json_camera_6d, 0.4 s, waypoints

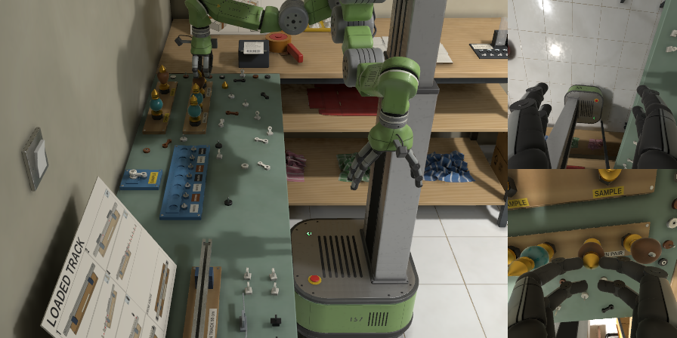R -174 -325 2139, 1 83 56, 9 -56 82, 19, tips 19 -19 130, 18 17 130, -18 15 130, -18 -15 130. L 300 23 1414, 0 83 56, -100 4 -5, 126, tips 18 74 147, 18 -74 147, -18 -74 147, -18 74 147. Base. Camera 1016, -1 -83 -56
{"right": {"position": [-0.174, -0.325, 2.139], "rotation": [-0.996, -0.043, 0.074, 0.085, -0.561, 0.824], "gripper": 0.019, "thumb": [0.019, -0.019, 0.130], "index": [0.018, 0.017, 0.130], "middle": [-0.018, 0.015, 0.130], "ring": [-0.018, -0.015, 0.130]}, "left": {"position": [0.300, 0.023, 1.414], "rotation": [0.065, 0.554, -0.830, -0.998, 0.039, -0.052], "gripper": 0.126, "thumb": [0.018, 0.074, 0.147], "index": [0.018, -0.074, 0.147], "middle": [-0.018, -0.074, 0.147], "ring": [-0.018, 0.074, 0.147]}, "base": [0.000, 0.000, 0.000]}

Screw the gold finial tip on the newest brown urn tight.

{"right": {"position": [-0.181, -0.318, 2.129], "rotation": [-0.656, -0.416, 0.630, 0.755, -0.376, 0.537], "gripper": 0.004, "thumb": [0.019, -0.014, 0.129], "index": [0.018, 0.012, 0.129], "middle": [-0.018, 0.011, 0.129], "ring": [-0.018, -0.011, 0.128]}, "left": {"position": [0.300, 0.023, 1.414], "rotation": [0.065, 0.555, -0.829, -0.998, 0.040, -0.052], "gripper": 0.126, "thumb": [0.018, 0.074, 0.147], "index": [0.018, -0.074, 0.147], "middle": [-0.018, -0.074, 0.147], "ring": [-0.018, 0.074, 0.147]}, "base": [0.000, 0.000, 0.000]}
